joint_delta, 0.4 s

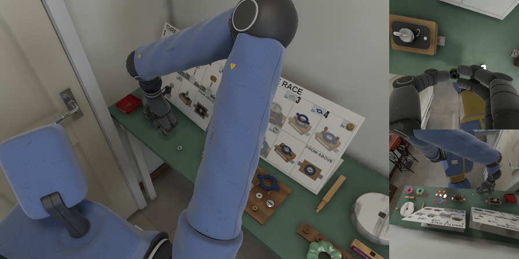R joints 140 4 -119 117 -45 34 -52, 561 138 69, 1 0 -100, -25 -97 0, 13, tips 0 -20 159, 15 15 160, -15 16 160. Torso joints 455. Base. Camera -47 -351 930, 57 32 -76, 42 -90 -6

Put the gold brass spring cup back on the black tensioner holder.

R516481507427482561486487t500503499i500498499m500497499 B500500500
